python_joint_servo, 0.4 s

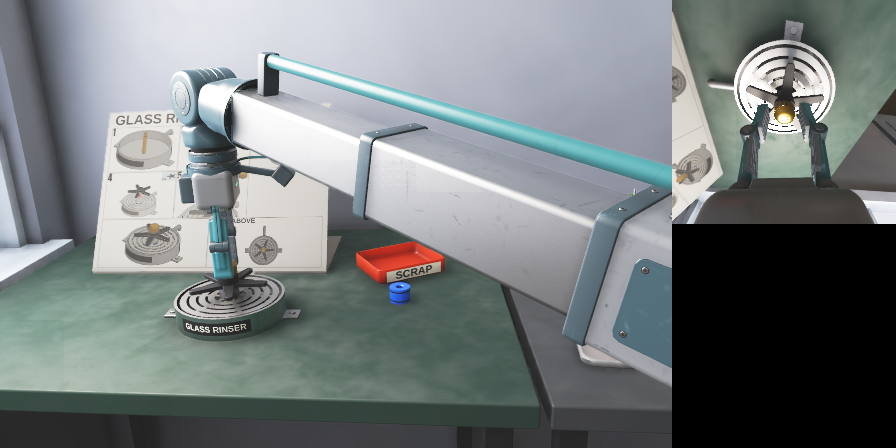R joints 9 101 196 192 0 -101 131, 870 -135 82, 0 0 -100, -64 77 0, 39. Torso joints 514. Base. Camera 270 370 362, 59 -75 -29, -79 -61 -6
arm.servo_j([0.162, 1.767, 0.196, 0.192, -0.001, -1.766, 2.288])
arm.gripper.move(0.039)
torso.move(0.514)
base.move(0.000, 0.000, 0.000)

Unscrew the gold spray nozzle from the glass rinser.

arm.servo_j([0.163, 1.767, 0.196, 0.192, 0.001, -1.769, 2.925])
